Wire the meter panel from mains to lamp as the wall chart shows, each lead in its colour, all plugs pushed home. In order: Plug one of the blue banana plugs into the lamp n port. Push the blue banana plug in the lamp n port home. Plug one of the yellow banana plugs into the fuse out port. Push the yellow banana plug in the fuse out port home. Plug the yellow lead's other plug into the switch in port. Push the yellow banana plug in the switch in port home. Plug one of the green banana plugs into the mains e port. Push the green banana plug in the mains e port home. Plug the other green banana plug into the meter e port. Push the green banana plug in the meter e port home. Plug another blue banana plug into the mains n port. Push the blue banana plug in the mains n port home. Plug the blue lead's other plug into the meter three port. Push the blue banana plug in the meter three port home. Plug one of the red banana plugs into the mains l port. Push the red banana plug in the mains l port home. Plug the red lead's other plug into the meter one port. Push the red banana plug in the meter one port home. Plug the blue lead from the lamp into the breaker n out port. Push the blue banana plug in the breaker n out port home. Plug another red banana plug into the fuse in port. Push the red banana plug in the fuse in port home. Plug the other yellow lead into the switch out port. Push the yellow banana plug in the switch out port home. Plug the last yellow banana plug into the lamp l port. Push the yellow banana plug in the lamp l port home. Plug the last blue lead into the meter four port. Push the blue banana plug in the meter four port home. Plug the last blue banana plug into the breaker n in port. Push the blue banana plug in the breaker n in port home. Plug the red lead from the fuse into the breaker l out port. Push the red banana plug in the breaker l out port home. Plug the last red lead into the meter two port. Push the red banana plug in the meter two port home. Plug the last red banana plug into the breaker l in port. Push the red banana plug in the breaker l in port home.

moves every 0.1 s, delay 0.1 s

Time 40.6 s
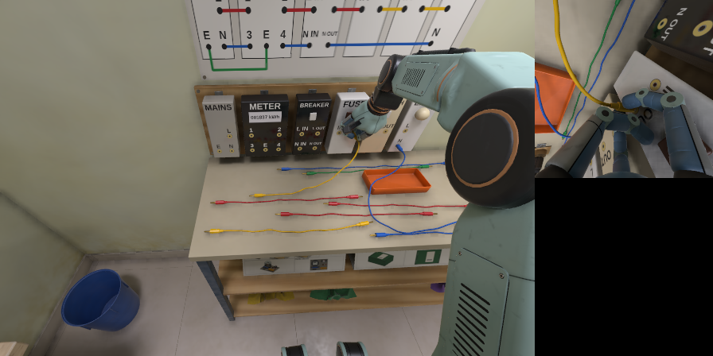C545 R570599396497591540493459591022t500528601i514503633m485502633e558527286

Rt500499496i506507505m496506505
Rt500500499i500502504m501502504
Rt500501501i495498503m505497503
Ri492496502m506495502
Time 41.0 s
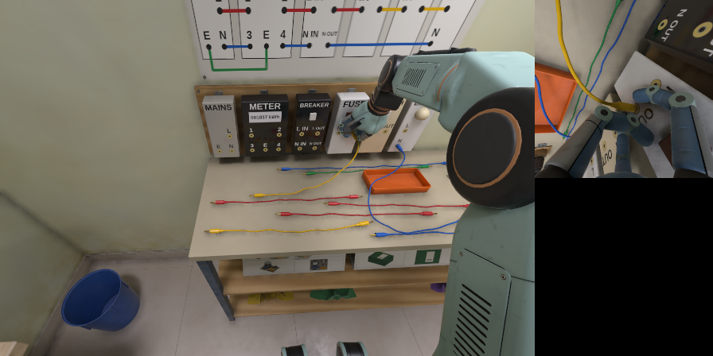C545 R570599396497591541493459591032t500527598i521509640m480509640e558527286

Rt500501502i492496501m504495502
Rt500500502i496498502m498500501
Rt500500502i502501501m496502500
Ri505502500m496503500
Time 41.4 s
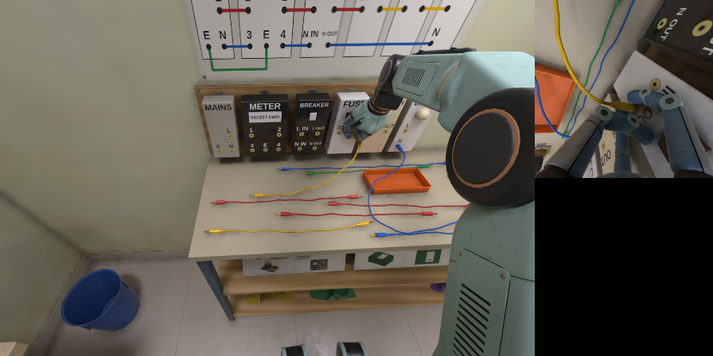C545 R570600396497591541493459591024t500528600i514506642m484505642e558527286

Rt500499500i505503499m497502500
R500500500t500497498i504502499
R500499496502501500500t500497499i503502500
R501498492504501500500t500500498i505503500m498501500
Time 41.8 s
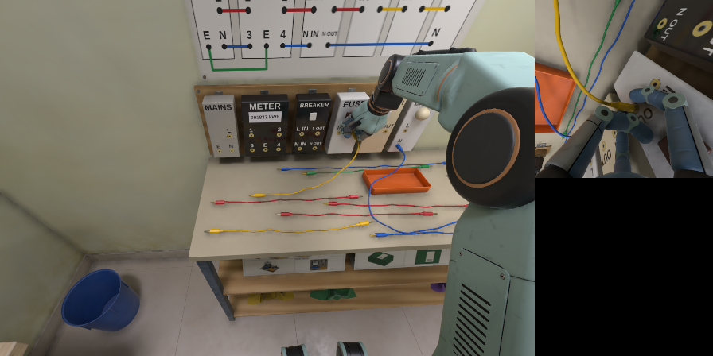C545 R570600396497591541493459591030t500527601i519507642m480508642e558527286

R502497487506501500500t500502499i501502501m501501501
R502497486507501501500t500502500i498501503m503501503
R501498488506501501500t500501502i494499503m505500503
R501498492504501500500t500501503m504500503
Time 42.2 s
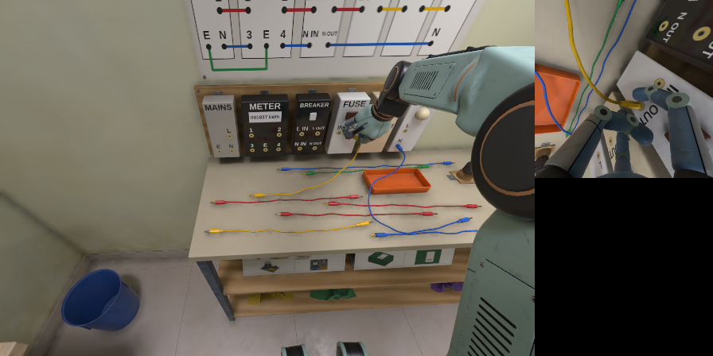C545 R571598390497587549495451587032t500527600i521510644m480509644e557520277

R501499496i497499502m502500502
R500500498
hold
R500500500
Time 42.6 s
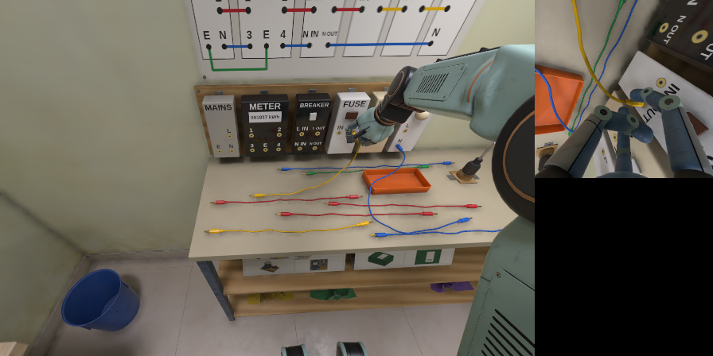C545 R571598389498586552495448586029t500528602i517509646m483509646e557519275

Ri492496500m509496500
Ri484491491m516491491
Ri484491491m516491491
Ri484491489m516491489
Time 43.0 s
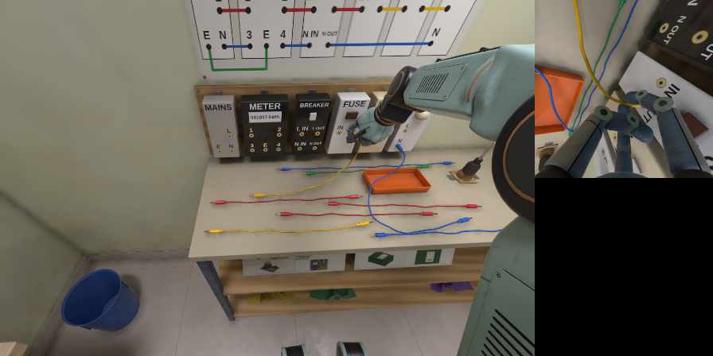C545 R571598389498586551495449586016t500528602i509504644m491504644e557519275

Ri483494489m516493489
Ri483496489m517495489
Rt500500498m516497490
hold
hold
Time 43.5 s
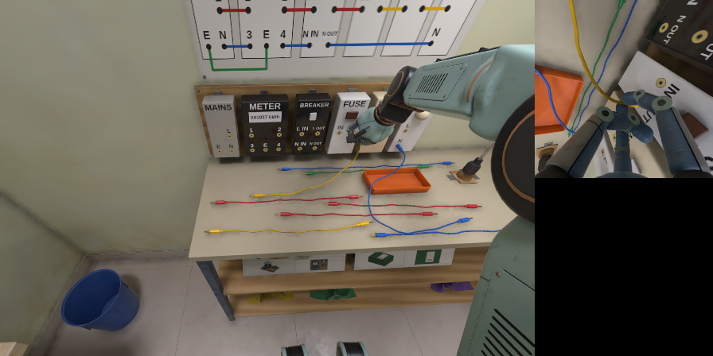C545 R571598389498586551495448586014t500528601i509501643m492501642e557519275

Ri484497490
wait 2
R500500503
R499500507
R498499512
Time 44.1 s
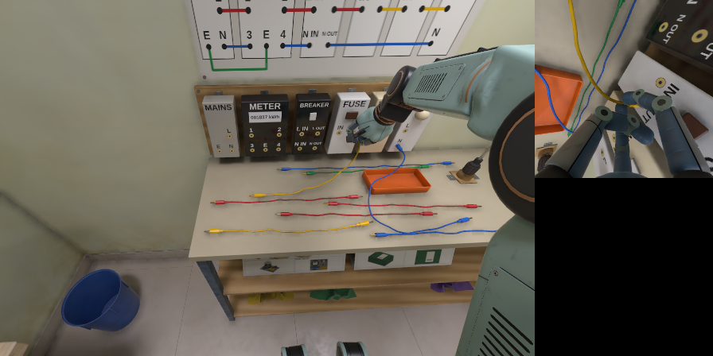C545 R571598390498586551495449586014t500528600i509500642m492500641e557520276

R498499515
R498499517
R498500516
R499501512
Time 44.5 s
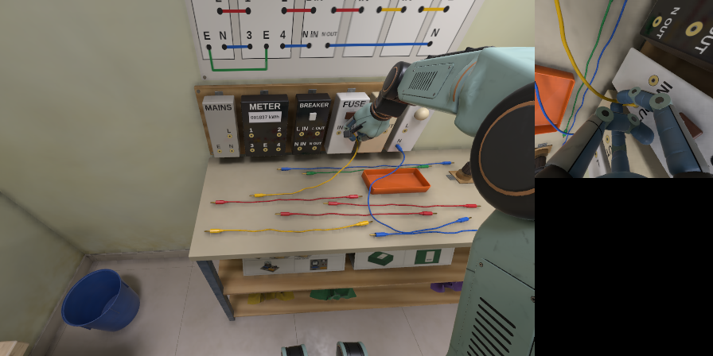C545 R570597395498586551495449586018t500528600i509493639m492492638e557522280

hold
hold
R500501501t500500501
R500501496
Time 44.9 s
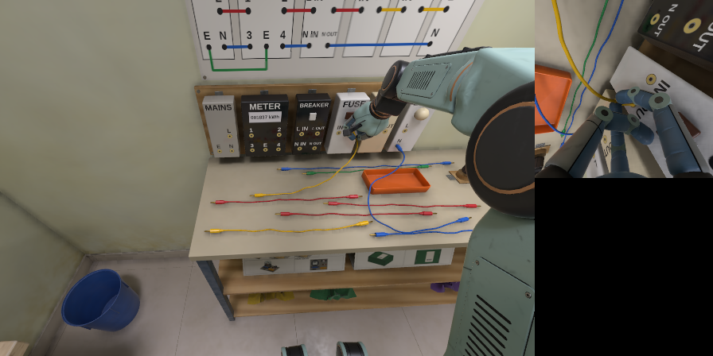C545 R570597395498586551495449586019t500528600i509492638m492491638e557523281

R500502496t500500502
hold
hold
hold
